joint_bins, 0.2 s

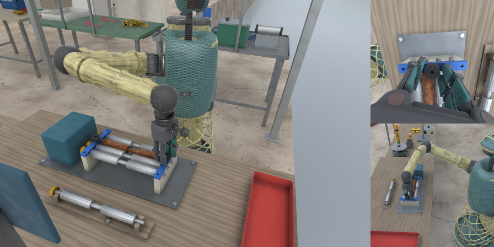R joints 113 32 77 95 -70 -88 -172, 764 -69 117, -1 1 -100, 78 -62 -1, 42. Torso joints 453. Base. Camera 1388 -12 703, -81 1 -58, -2 100 4

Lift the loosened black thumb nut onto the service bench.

128 128 128 128 127 128 137 95 128 128 128 128
